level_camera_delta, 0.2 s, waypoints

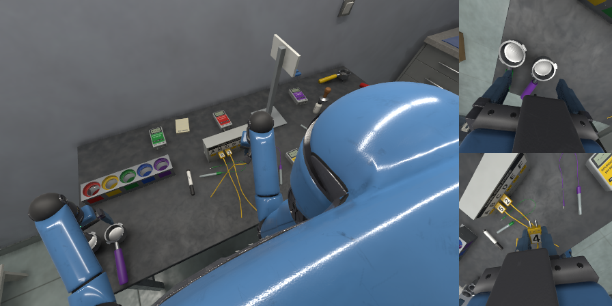R 85 673 474, -4 98 20, 98 8 -17, 24. L -468 737 189, 0 100 0, 78 0 62, 94. Base. Camera 880, 0 82 57, 100 0 0

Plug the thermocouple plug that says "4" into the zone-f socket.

R521502549497484494476 L500500500 B500500500
